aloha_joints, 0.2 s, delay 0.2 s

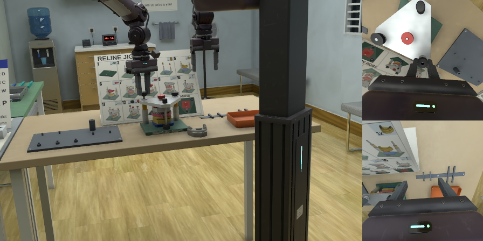R joints 91 64 -117 122 -67 -13 3, 353 -258 196, 0 0 -100, -60 -80 0, 82. L joints 76 15 -105 84 -70 -12 145, 439 23 140, 0 0 -100, 24 97 0, 25. Torso joints 897. Base. Camera -602 1089 413, 61 -75 -26, -78 -62 -5
[1.325, 0.255, -1.827, 1.474, -1.227, -0.211, 2.538, 0.23, 1.593, 1.115, -2.047, 2.134, -1.168, -0.234, 0.049, 0.74, 0.897, 0.000, 0.000, 0.000]

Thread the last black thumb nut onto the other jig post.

[1.322, 0.245, -1.852, 1.454, -1.199, -0.204, 2.422, 0.14, 1.593, 1.114, -2.047, 2.132, -1.168, -0.232, 0.048, 0.74, 0.897, 0.000, 0.000, 0.000]
